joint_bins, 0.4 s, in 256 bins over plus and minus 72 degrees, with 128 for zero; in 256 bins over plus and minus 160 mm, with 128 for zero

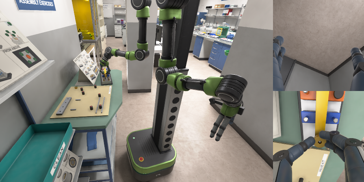R joints 46 -9 101 33 -68 122, 375 -444 98, 0 0 -100, -99 -11 0, 11, tips 0 -15 143, 12 10 144, -12 18 146. L joints 100 0 110 -44 -108 -94, -59 575 210, -4 6 -100, -95 -33 2, 126, tips 0 75 145, 12 -74 147, -12 -74 147. Torso joints 834. Base. Camera 446 871 649, -26 -82 -51, -96 29 2

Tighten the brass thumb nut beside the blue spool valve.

128 128 128 128 128 128 39 128 103 141 128 142 134 128 154 140 128 128 128 128 128 128 255 128 128 128 128 128 128 128 128 128 128 128 128 128
